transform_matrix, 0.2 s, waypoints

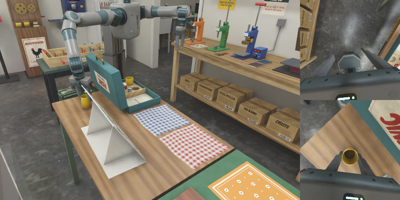R 211 -826 865, -3 17 -99, 98 19 0, 59. L 596 -90 1092, 0 0 -100, 0 -100 0, 128. Base. Camera 1106 -1729 1526, -37 79 -48, 90 43 2
right matrix: -0.183 0.983 -0.031 0.211 0.968 0.185 0.168 -0.826 0.171 0.000 -0.985 0.865; gripper: 0.059
left matrix: 1.000 0.000 -0.002 0.596 0.000 -1.000 0.002 -0.090 -0.002 -0.002 -1.000 1.092; gripper: 0.128
base: 0.000 0.000 0.000

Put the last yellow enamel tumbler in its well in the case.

right matrix: -0.170 0.985 -0.030 0.203 0.968 0.173 0.183 -0.830 0.185 0.002 -0.983 0.905; gripper: 0.049
left matrix: 1.000 0.000 -0.001 0.595 0.000 -1.000 0.003 -0.090 -0.001 -0.003 -1.000 1.092
